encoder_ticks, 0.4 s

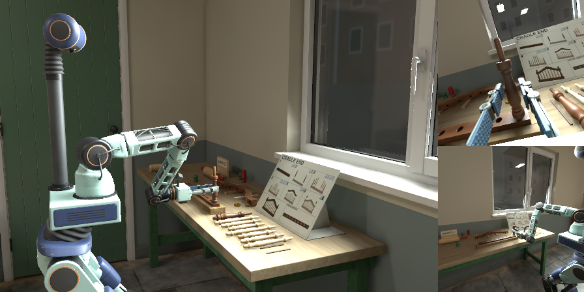R joints -11 80 36 111 14 -109 148, 578 277 116, 100 1 2, 1 -100 -1, 37. Torso joints 326. Base. Camera -91 -1441 592, 38 92 -15, 93 -38 0
1928,2956,2459,3315,2210,806,3734,37,326,0,0,2048

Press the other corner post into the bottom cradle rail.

1928,2949,2476,3356,2224,775,3733,37,326,0,0,2048
